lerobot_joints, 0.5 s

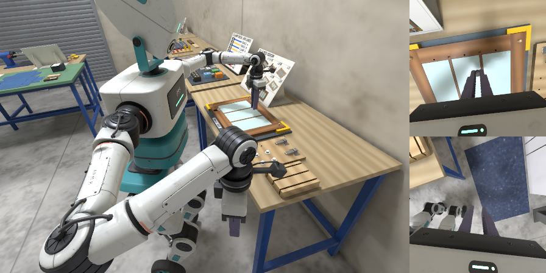R joints 75 77 -60 118 -86 105 41, 370 -366 135, 0 0 -100, 0 -100 0, 24. L joints 82 72 -79 100 -92 94 54, 439 405 75, 0 0 -100, 44 -90 1, 13. Torso joints 337. Base. Camera 379 -660 629, -18 79 -58, 98 17 -7
{"right_j1.pos": 75.5, "right_j2.pos": 76.8, "right_j3.pos": -60.3, "right_j4.pos": 118.0, "right_j5.pos": -85.9, "right_j6.pos": 105.1, "right_j7.pos": 41.0, "right_grip.pos": 19, "left_j1.pos": 82.3, "left_j2.pos": 71.8, "left_j3.pos": -79.2, "left_j4.pos": 100.1, "left_j5.pos": -91.6, "left_j6.pos": 93.6, "left_j7.pos": 53.9, "left_grip.pos": 10, "t1.pos": 337.5, "forward.pos": 0.0, "left.pos": 0.0, "turn_left.pos": 0.0}

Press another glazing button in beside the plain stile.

{"right_j1.pos": 75.5, "right_j2.pos": 76.8, "right_j3.pos": -60.3, "right_j4.pos": 117.9, "right_j5.pos": -85.9, "right_j6.pos": 105.2, "right_j7.pos": 41.0, "right_grip.pos": 19, "left_j1.pos": 81.0, "left_j2.pos": 80.2, "left_j3.pos": -76.8, "left_j4.pos": 85.5, "left_j5.pos": -91.9, "left_j6.pos": 94.1, "left_j7.pos": 31.0, "left_grip.pos": 0, "t1.pos": 337.4, "forward.pos": -0.1, "left.pos": 0.0, "turn_left.pos": 0.0}
